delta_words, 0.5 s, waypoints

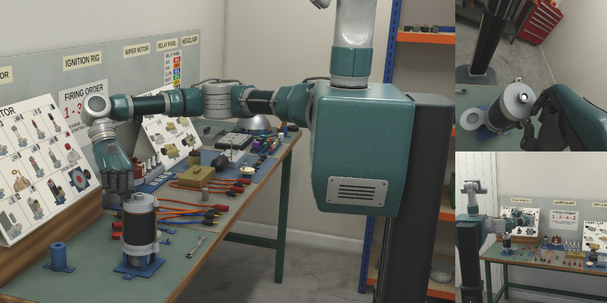R -236 479 1203, 0 100 0, 57 0 -82, 7, tips 18 31 107, 18 62 108, 7 43 74, -10 41 66, -22 39 59. Base. Camera 656, 1 28 96, 100 -4 0

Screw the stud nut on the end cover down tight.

R right 1 away 2 tipaway 1 ccw 1 open 1t500499500i500500500m500500500r500500500l501499500 B500500499
